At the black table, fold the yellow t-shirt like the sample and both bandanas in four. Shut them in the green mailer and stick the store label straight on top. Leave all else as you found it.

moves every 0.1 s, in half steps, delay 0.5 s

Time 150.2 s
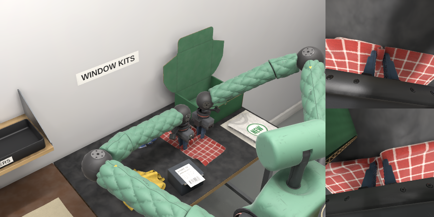C536 R543805601493600494568500427017e661695604 L520805581506600505431500573017e439734480

hold
R501504498500500500494 L499504497501500498494
R501504498500500500494 L501504496500500500494
L501504496500500500494
L501506498500500500494
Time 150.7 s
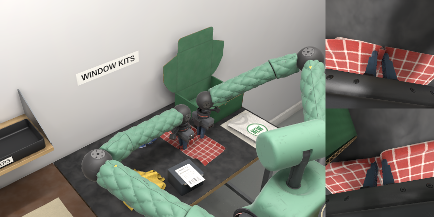C536 R543805601494600494568500427012e661695604 L520805581506600505431500573013e439734480

L499504497500500500495
R500502500
hold
R499504497
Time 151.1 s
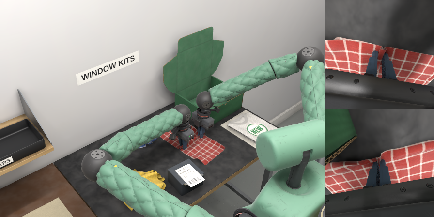C536 R543805601494600494568500427004e661695604 L521805581506600505431500573011e439734480

hold
hold
L499506497
hold
L499504497
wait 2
